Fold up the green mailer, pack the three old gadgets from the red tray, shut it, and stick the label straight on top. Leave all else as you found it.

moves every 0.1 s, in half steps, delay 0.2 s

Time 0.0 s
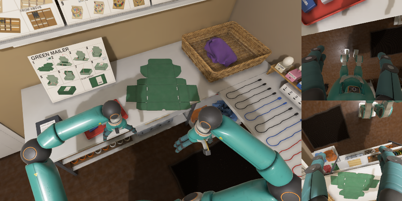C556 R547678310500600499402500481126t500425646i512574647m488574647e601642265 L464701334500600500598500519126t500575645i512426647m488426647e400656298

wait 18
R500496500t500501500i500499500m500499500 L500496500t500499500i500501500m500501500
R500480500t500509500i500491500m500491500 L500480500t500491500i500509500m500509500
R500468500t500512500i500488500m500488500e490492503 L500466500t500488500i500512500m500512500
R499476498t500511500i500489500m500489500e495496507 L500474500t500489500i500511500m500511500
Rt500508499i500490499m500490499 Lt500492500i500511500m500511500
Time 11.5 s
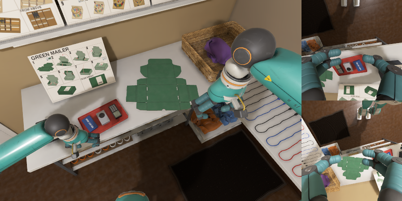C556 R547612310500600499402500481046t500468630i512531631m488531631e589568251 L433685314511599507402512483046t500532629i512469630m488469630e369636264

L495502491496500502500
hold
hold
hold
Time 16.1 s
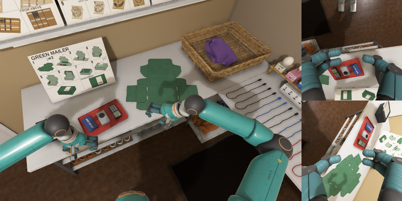C556 R506677339446582518422443527046t500468630i512531631m488531631e604641295 L431685311509600502402509482046t500532629i512469630m488469630e369636264

R513518473497468468500
R514516475496472471500
R514510479498474474500
R514508484497478477500
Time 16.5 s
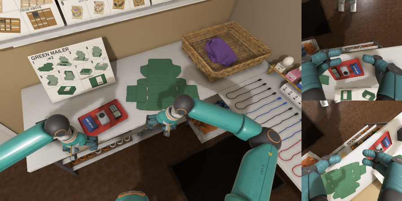C556 R510684332468595505405468504046t500468630i512531631m488531631e597640300 L431686311509600502402509482046t500532629i512469630m488469630e369636264

R511504487497482481500
R510502488499484485500
R507502492498488488500
R504502495498492492500
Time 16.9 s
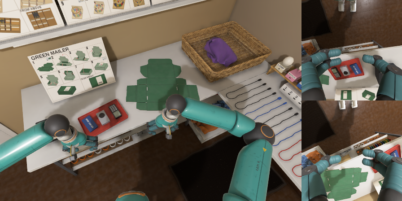C556 R513685328485599500402485488046t500468630i512531631m488531631e593638304 L431685311509600502402509482046t500532629i512469630m488469630e369636264

hold
R502500499
hold
hold
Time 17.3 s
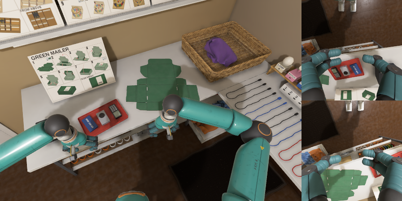C556 R515686327491600498402491482046t500468630i512531631m488531631e591638305 L431685311509600502402509482046t500532629i512469630m488469630e369636264

hold
B501499500
B502496501
B503493503
B505490504
B507487505
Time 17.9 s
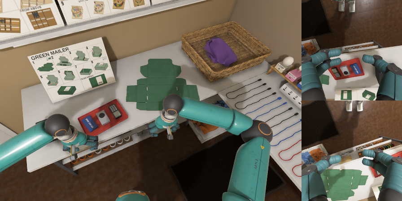C556 R515685327491600498402491481046t500468630i512531631m488531631e591638305 L432686312509600502402509481046t500532629i512469630m488469630e369636264

B508483505
B509481506
B511478508
B513476509
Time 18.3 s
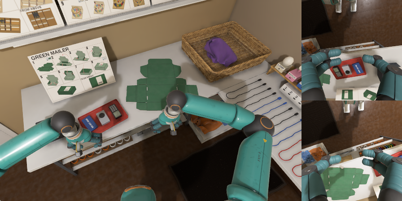C556 R519686332491600498402491480046t500468630i512531631m488531631e595638310 L436686315509600502402509480046t500532629i512469630m488469630e373636266

B514473509
B514471510
B515469511
B517467511
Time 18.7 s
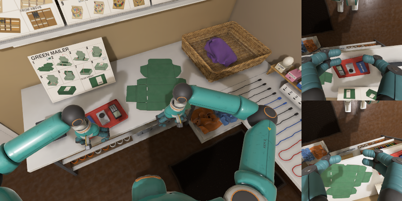C556 R527686342491600498403491477046t500468630i512531631m488531631e604638323 L444686322509600502403509477046t500532629i512469630m488469630e384636271

B517466512
B518464513
R500500500 B519463513
B519463513
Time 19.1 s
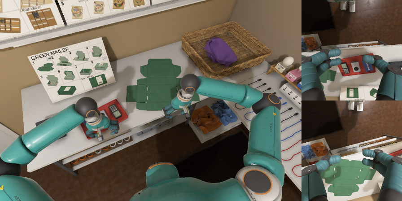C556 R535686352491600498404491474046t500468630i512531631m488531631e611638334 L452686329509600503404509474046t500532629i512469630m488469630e392636276

B519462513
B520461513
B520461513
B519462513
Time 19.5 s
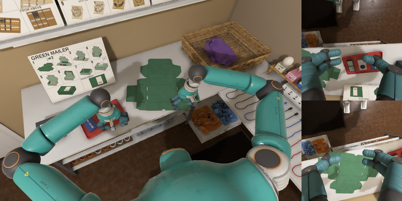C556 R544685365491600497405491470046t500468630i512531631m488531631e621638350 L463685339509600503405509470046t500532629i512469630m488469630e405636283

B519462513
B519462513
B519464513
B518465513
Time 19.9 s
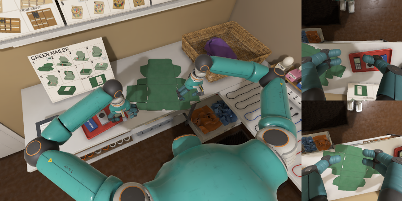C556 R553685378492600497406491466046t500468630i512531631m488531631e630638367 L473685350509600503406509466046t500532629i512469630m488469630e417636292

B517466512
B516468511
B515470510
B514472510
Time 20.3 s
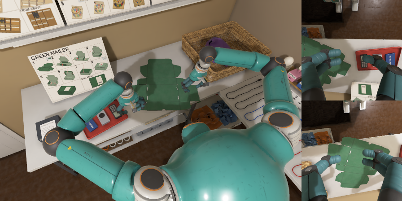C556 R560686391492600497408491463046t500468630i512531631m488531631e638638383 L481686359508600503408509463046t500532629i512469630m488469630e428636299

B513474509
B512477508
B511479507
B509482506
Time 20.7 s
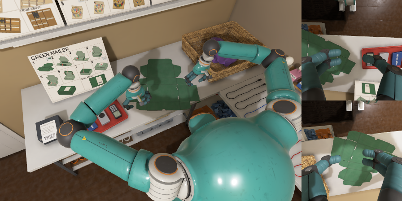C556 R566686401492600496409491460046t500468630i512531631m488531631e644638396 L488685367508600504409509460046t500532629i512469630m488469630e436636306

B507485505
B506488504
B504491503
B503495502
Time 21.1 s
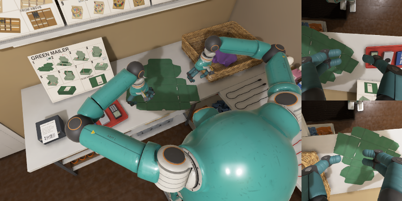C556 R569686408492600496409491458046t500468630i512531631m488531631e648638404 L492686373508600504410509458046t500532629i512469630m488469630e442636311

B501498501
hold
hold
hold
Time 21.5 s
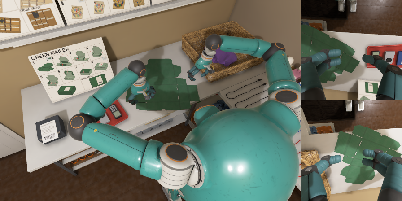C556 R570686409492600496410491458046t500468630i512531631m488531631e649638407 L493686374508600504410509458046t500532629i512469630m488469630e444636312

hold
R499530528508502507500 L496518540507502501500
R497562556518506513500 L492534576516506501500
R498574566520508517500 L492542590519506502500
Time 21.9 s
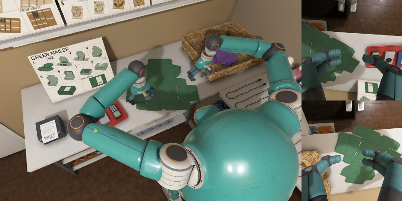C556 R569686410491600497410491458046t500468630i512531631m488531631e649638407 L492686375508600505410509458046t500532629i512469630m488469630e444636312

R497572567523508518500 L491540590520506503500
R497572567523506518500 L491540590520506503500
R497572564523506518500 L490540589521506501500
R498576562523508518500 L491540590521506501500
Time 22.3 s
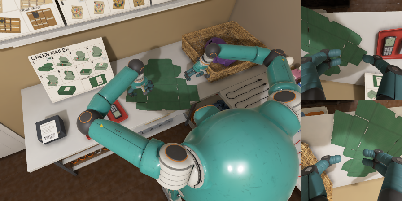C556 R568702424479597512409485461046t500468630i512531631m488531631e654645405 L490694394507598517408513464046t500532629i512469630m488469630e448642319

R496580554522506516500 L491540590520506503500
R498588535514504509500 L491540590520506503500
R499588516 L490540589522506502500
R500568504 L491542590522506502500e538522534
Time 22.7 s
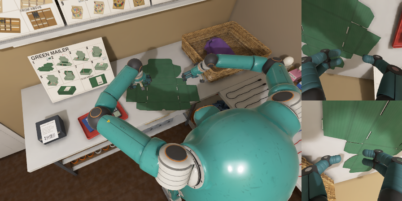C556 R566719437468591527410480462046t500468630i512531631m488531631e657655401 L488703414507595530406516470046t500532629i512469630m488469630e454648327

R501540502501500502500 L491542590522506502500
R500526500 L491542588522506502500
R502524499 L491552579519506502500
L495570555514504502500
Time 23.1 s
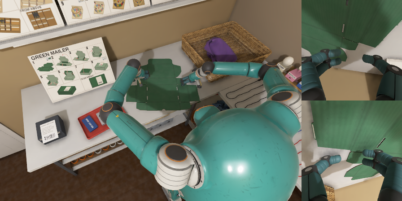C556 R566731438468590528410479463046t500468630i512531631m488531631e655663399 L485712434507590544405519477046t500532629i512469630m488469630e463654335

R501512497t500499501 L498584526
L498568510
Rt500498502 L498538505
R498510496 L499524503
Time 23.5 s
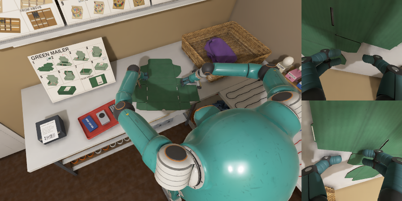C556 R566732439468590529410480462044t500469628i512531631m488531631e655664399 L484727444508586550404520481046t500532629i512469630m488469630e474662341

Rt500497503 L500524500
L501514502
hold
Rt500497504
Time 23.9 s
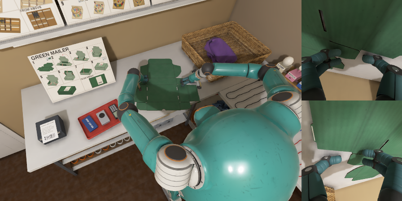C556 R566732439468590529410480462045t500469628i512531631m488531631e655664399 L484732444507586551404520481045t500531628i512469630m488469630e477665342

Lt500501502
R497510495 L504508498
R487508484 L514506488t500501503
R478506475t500497503 L523504475t500501503
R479506482496498502500 L515504463498498496500
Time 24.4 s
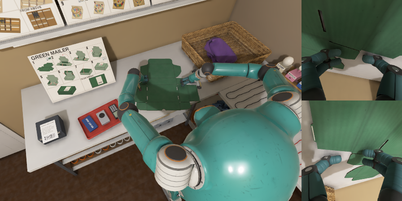C556 R566732438468590529409480462046t500468629i512531631m488531631e654664399 L484732444507586551404519481045t500532628i512469630m488469630e476665341

R487508497498496501500 L502506456498494496500
R490508507499494503500 L498506454499494498500e457500464
R490508512t500500502 L498508454499494498500t500502501
R490508512497494504500 L497508454499494498500
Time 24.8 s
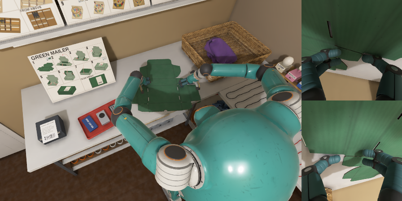C556 R563732436469591528410481461048t500466630i512531631m488531631e653665400 L487731438506586551404519479045t500531630i512469630m488469630e470666336

R491508509 L498508454499494498500
R491508509499494503500t500499502 L500508453499494498500
R488508508499494503500 L501508454498492496500
R487508509498494501500 L503508453498492496500t500502500
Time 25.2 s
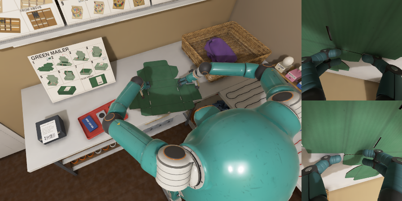C556 R562732438467591527412480458046t500468630i512531631m488531631e651664400 L487731428504586552405519476045t500531630i512469630m488469630e462666329

R487508509498494501500 L503508453497494499500
R486508507498494501500t500498501 L503508453497494499500t500502500
R487508505498494501500 L505506457499494498500
L503506471
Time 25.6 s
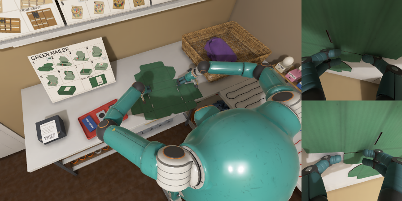C556 R559732440466591525413480454046t500468630i512531631m488531631e649664401 L488731419502586551406519472045t500532630i512469630m488469630e457667322

hold
hold
R498506501
L499504498
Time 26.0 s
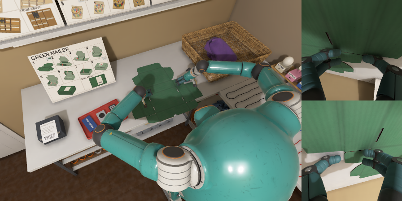C556 R558732440465591524415480452046t500467629i512531631m488531631e647664401 L489731413501586551407519469046t500533629i512469630m488469630e455668318

R498496501 L499496498
R495484498 L501484497
R486462489496500497500t500500501 L506462490500506504500
R473450474491502491500t500501499e472470519 L511450478498514510500t500499499
R454470454485504483500 L516460469496522513500
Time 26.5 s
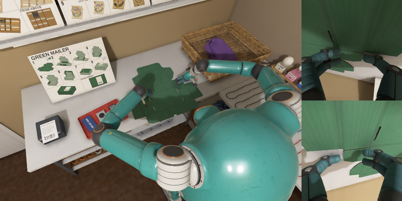C556 R557729440465591524415480452048t500466631i512531631m488531631e647664402 L489729412501586551407519470047t500533630i512469630m488469630e454667318

R438500442481506476500t500501499 L517480464493528517500
R431512437479506473500 L519486463495530521500t500499500
R433512436479506473500 L518486461497530520500
R435514435477508473500 L520486460497532520500
